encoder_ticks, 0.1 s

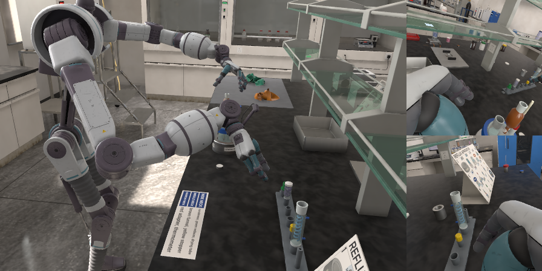R joints 35 40 -25 102 -8 -105 137, 705 -496 958, 60 -23 -77, -35 -94 0, 32, tips 21 22 153, 22 94 155, 9 55 92. L joints 91 58 -92 86 144 -49 -16, 701 209 1086, -40 -65 -65, -85 53 -1, 119, tips 21 14 152, 30 -130 154, 6 -130 154. Torso joints 548. Base. Camera 364 -1474 1512, 11 92 -39, 99 -11 3
2446,2503,1767,3204,1963,854,3603,32,21,22,153,22,94,155,9,55,92,3084,2708,996,3023,3686,1495,1870,119,21,14,152,30,-130,154,6,-130,154,548,0,0,2048

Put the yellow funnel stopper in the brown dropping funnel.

2464,2499,1788,3113,1953,865,3635,32,21,22,153,22,94,155,9,54,92,3086,2708,997,3024,3686,1494,1871,119,21,14,152,30,-130,154,6,-130,154,547,0,0,2048
